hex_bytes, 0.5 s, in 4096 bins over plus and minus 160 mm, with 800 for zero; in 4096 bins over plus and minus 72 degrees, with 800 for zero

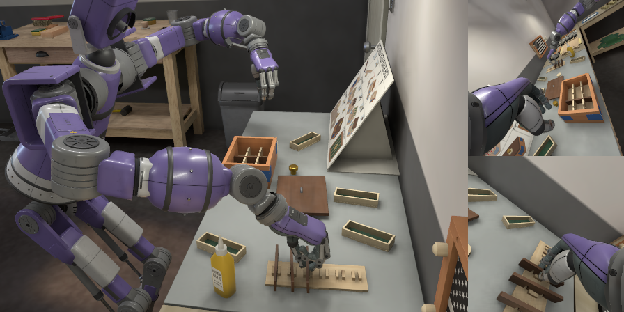R 111 608 695, 6 100 0, 99 -5 -16, 2, tips 15 38 125, 24 54 126, 7 55 126, -10 40 66. L 63 464 1283, 5 99 -16, -30 17 94, 22, tips 15 -29 124, 24 -65 125, 6 -66 125, -10 -40 66. Base. Camera 1507, -3 46 89, 100 6 0

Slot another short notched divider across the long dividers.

80081E5EB800800800FF98188D57AC7E67BE7DE7F47BD7D68008057C4800800800800800800C55800800800800800800800800800800800800800800800
